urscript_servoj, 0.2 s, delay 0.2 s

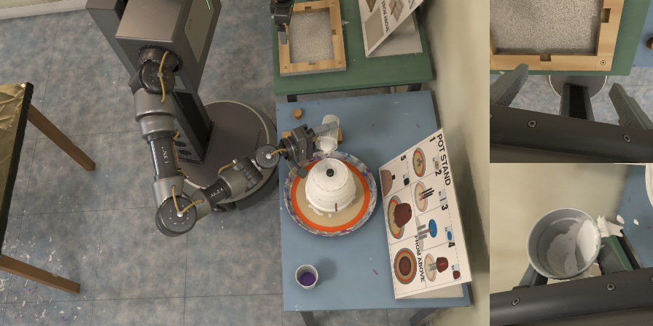R joints 53 69 -80 124 17 -18 -32, 570 -255 253, 83 55 -10, -1 -17 -99, 52. L joints 108 21 -97 138 -77 11 -152, 361 139 214, 0 0 -100, 0 -100 0, 110. Torso joints 709. Camera 660 -912 1549, -23 37 -90, 97 21 -16
servoj([0.9166, 1.2014, -1.4033, 2.1714, 0.2952, -0.3209, -0.5646]) # right
rq_move(134) # right
servoj([1.8873, 0.3615, -1.6919, 2.4142, -1.3439, 0.1906, -2.6550]) # left
rq_move(0) # left
set_torso([0.709])

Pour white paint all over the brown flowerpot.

servoj([0.8619, 1.3045, -1.4039, 2.1987, 0.3509, -0.2243, -0.5491]) # right
rq_move(144) # right
